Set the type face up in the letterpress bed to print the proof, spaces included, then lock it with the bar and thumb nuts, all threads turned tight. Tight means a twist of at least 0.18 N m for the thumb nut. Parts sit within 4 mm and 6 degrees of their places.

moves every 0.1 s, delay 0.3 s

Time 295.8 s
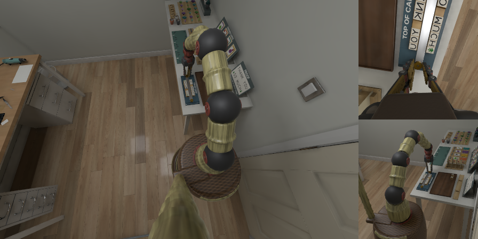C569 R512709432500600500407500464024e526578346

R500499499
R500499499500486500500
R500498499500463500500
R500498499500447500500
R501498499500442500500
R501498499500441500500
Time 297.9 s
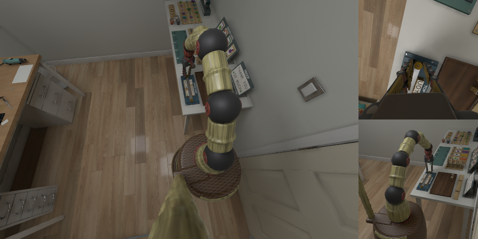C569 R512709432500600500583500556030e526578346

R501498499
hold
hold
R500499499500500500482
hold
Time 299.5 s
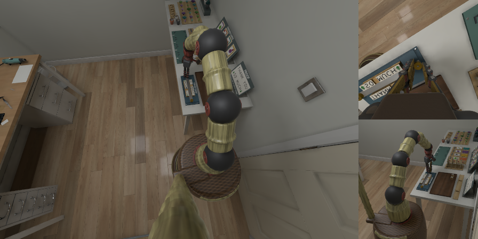C569 R512709432500600500539500592023e526578346

R500498498500560501500
R500498498500559501500
R500498498500559501500
R500498498500560501500
R500498499500560501500
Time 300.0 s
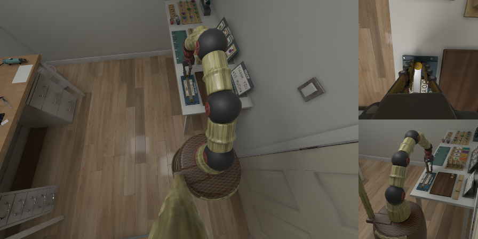C569 R513709432500600500600500510023e526578346

R500498499500560501500
R501498499500560500500
R501498499500560500500
R501498499500560500500
R500498499501547500500
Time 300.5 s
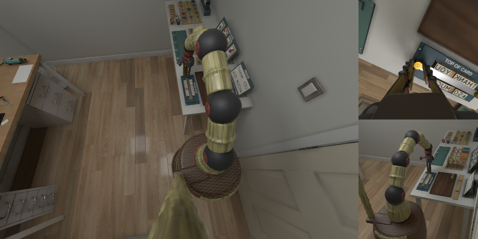C569 R512709432500600500552500415023e526578346

R501498499501523500500
hold
hold
R501498498500515500500
R501498498500527500500
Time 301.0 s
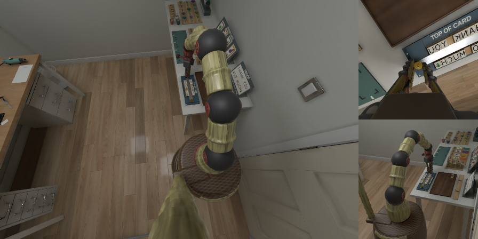C569 R512709432500600500469500405023e526578346

R501498498500520500500
hold
hold
R500498499500501500511
hold
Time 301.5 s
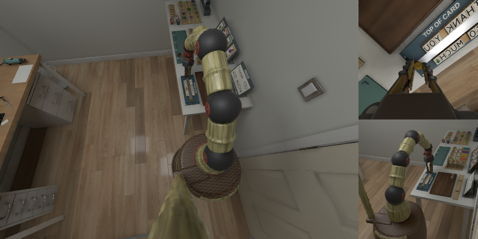C569 R512709432501600500446500416023e526578346

hold
hold
hold
hold
R501497499
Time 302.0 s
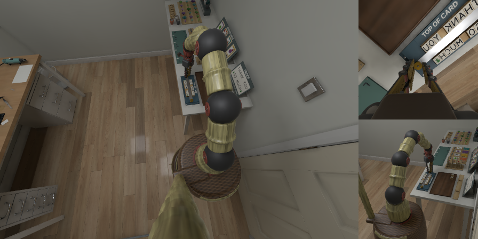C569 R512709432501600500445500417025e526578346

R501490499
R501480499
R501471500
R502467500
R504465502
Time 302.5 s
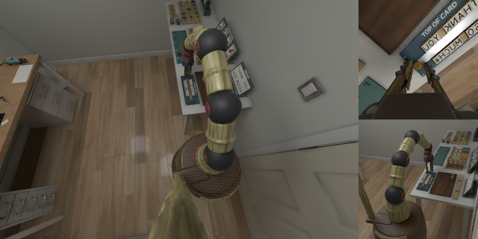C569 R512708432501600500445500417034e526577346

R507463505
R512461509
R515461510
R513468509
R509478506
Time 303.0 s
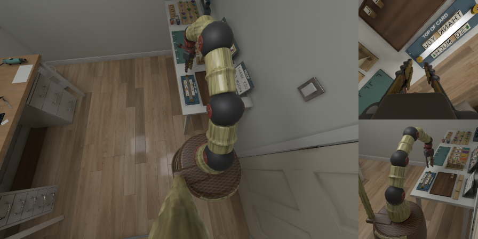C569 R514690433501600500445501417034e528570341

R504488503
hold
hold
hold
hold
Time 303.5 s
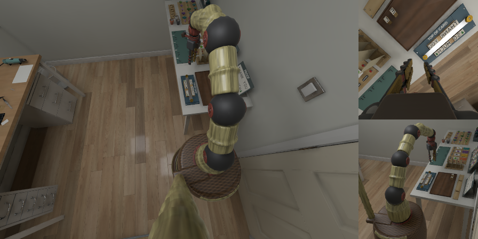C569 R519676438500600500445500417034e530566340

hold
hold
hold
hold
hold
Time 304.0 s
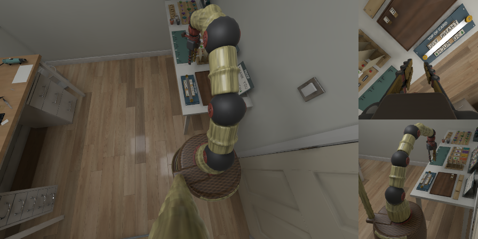C569 R519676438500600500445500417034e530566340

hold
hold
hold
hold
hold
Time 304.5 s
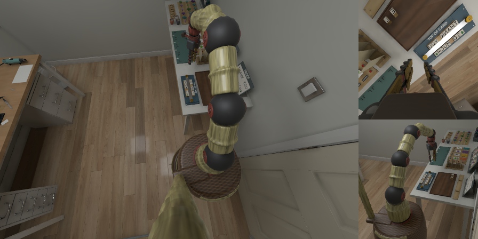C569 R519676438500600500445500417034e530566340

done
